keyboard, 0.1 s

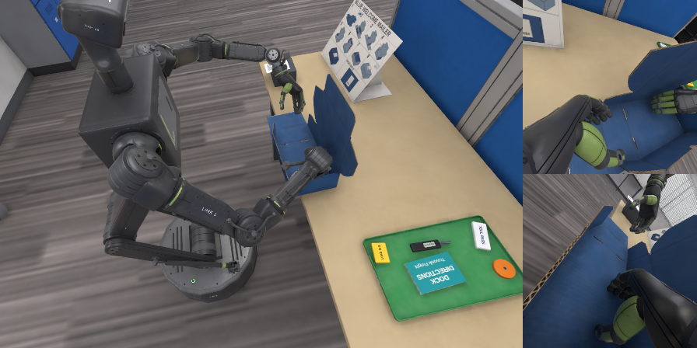R 133 866 638, 15 99 2, -6 -2 100, 61, tips 15 8 124, 21 84 125, 4 84 125, -12 84 122, -28 87 109. L 65 790 895, -20 55 -81, -90 -42 -7, 60, tips 15 -9 124, 21 -84 125, 4 -84 125, -13 -84 122, -28 -86 109. Base. Camera 1664, -6 81 58, 100 7 0

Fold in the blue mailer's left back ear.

R> x2 L> x1
